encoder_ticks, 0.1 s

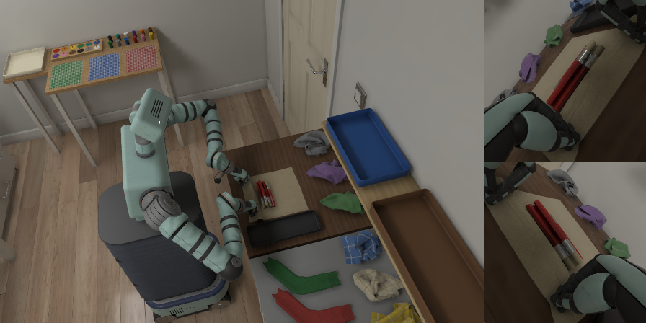R joints 50 51 -69 131 44 -96 107, 405 -110 772, 3 0 -100, 98 21 3, 0, tips 12 40 104, 18 39 104, 4 37 105. L joints 66 44 -84 126 48 -99 122, 407 58 772, 4 0 -100, -98 21 -4, 0, tips 12 -40 104, 18 -38 104, 3 -38 105. Torso joints 201. Base. Camera 283 -1055 2262, 8 64 -76, 97 -22 -9
2612,2631,1262,3535,2547,959,3260,0,12,40,104,18,39,104,4,37,105,2797,2544,1090,3484,2591,922,3436,0,12,-40,104,18,-38,104,3,-38,105,201,0,0,2048

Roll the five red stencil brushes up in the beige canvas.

2620,2631,1271,3538,2572,947,3264,0,16,65,91,15,23,96,5,29,100,2803,2548,1098,3489,2608,920,3433,0,16,-66,91,14,-21,94,4,-29,100,201,0,0,2048
